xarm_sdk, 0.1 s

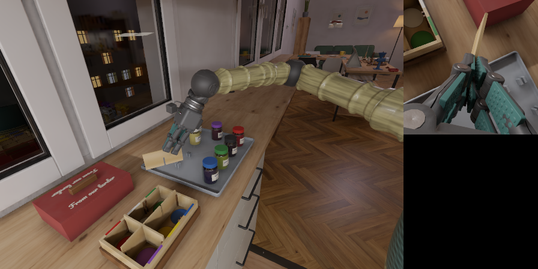R 773 -142 1034, 42 36 -83, 63 -77 -2, 3. Base. Camera 486 338 1363, 31 -83 -46, -94 -32 -4
arm.set_servo_cartesian([773.1, -142.4, 1033.6, -178.8, -33.7, 38.6])
arm.set_gripper_position(24)
base.move(0.0, 0.0, 0.0)

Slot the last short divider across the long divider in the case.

arm.set_servo_cartesian([761.5, -112.0, 1038.3, -178.6, -33.3, 29.5])
arm.set_gripper_position(0)
base.move(0.1, 0.0, 0.0)
